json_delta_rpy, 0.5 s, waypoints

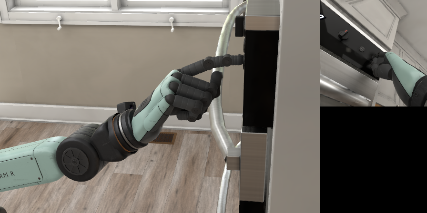R 306 -601 1496, 70 -70 -12, 9 -8 99, 0, tips 33 78 94, 29 109 122, 6 40 64, -10 37 59, -22 38 55. Camera -119 -1076 1843, 48 74 -48, 82 -56 -5

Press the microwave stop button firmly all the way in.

{"arm": {"position": {"x": -11.2, "y": 12.4, "z": -1.5}, "rotation": {"roll": 0.8, "pitch": 0.8, "yaw": -0.2}, "thumb": {"thumb_x": -0.1, "thumb_y": 0.1, "thumb_z": 0.0}, "index": {"index_x": -0.3, "index_y": 1.0, "index_z": -0.2}, "middle": {"middle_x": -0.1, "middle_y": -0.5, "middle_z": 0.7}, "ring": {"ring_x": 0.0, "ring_y": 0.0, "ring_z": -0.1}, "little": {"little_x": 0.5, "little_y": -0.7, "little_z": 0.2}}}
